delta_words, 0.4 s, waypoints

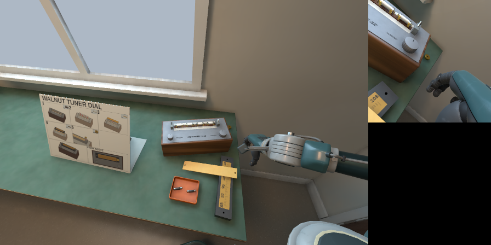R 262 517 308, 4 100 0, 5 0 100, 69, tips 15 7 124, 23 91 125, 6 91 125, -10 40 66, -21 39 59. Base. Camera 1431, 0 73 68, 100 0 0

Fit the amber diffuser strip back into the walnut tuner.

R left 68 down 38 near 20 cw 6 tipright 4 close 15t500505500i500493500m500492500r500501500l500500500 B500500500
